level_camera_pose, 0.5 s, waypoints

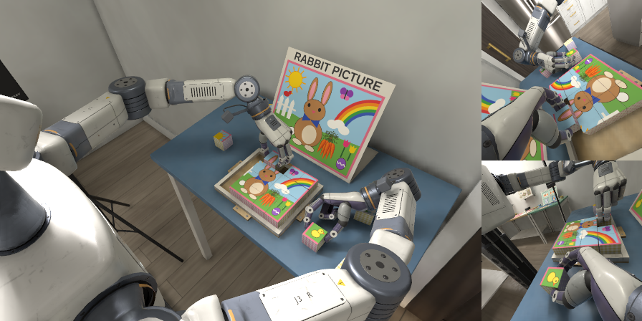R 129 700 388, -58 55 -60, -72 1 70, 40, tips 15 19 124, 24 73 125, 7 74 125, -10 43 55, -22 42 51. L 36 670 619, -1 100 -1, -72 1 69, 40, tips 15 -19 124, 24 -74 125, 7 -74 125, -10 -43 56, -22 -41 51. Base. Camera 1588, -7 73 68, 100 10 0
R532675347442555440428501570040t500500500i500500500m500500500r500500500l500500500 L509667405499600499428501569040t500500500i500500500m500500500r500500500l500500500 B500500500

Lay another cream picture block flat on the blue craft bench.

R532676347443556440428501570025t503520495i499490498m500490497 L509671405499600498428501569025t503480496i499510498m500510497l500499500
